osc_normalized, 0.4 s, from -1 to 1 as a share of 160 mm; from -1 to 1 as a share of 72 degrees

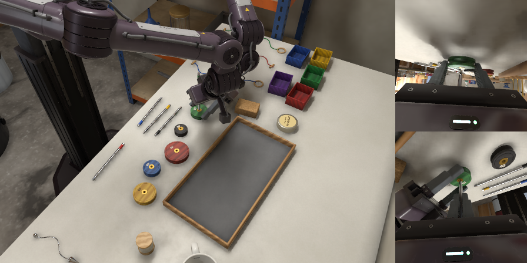R 428 130 872, -51 26 -82, -45 -90 0, 5. L 423 134 819, -27 -75 -60, 94 -34 0, 54. Camera 846 -446 1571, -38 51 -77, 81 59 0

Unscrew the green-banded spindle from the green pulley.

[0.000, 0.000, 0.014, -0.002, 0.001, -0.001, 1.00, 0.002, -0.002, 0.000, 0.000, 0.000, 0.000, 0.19]
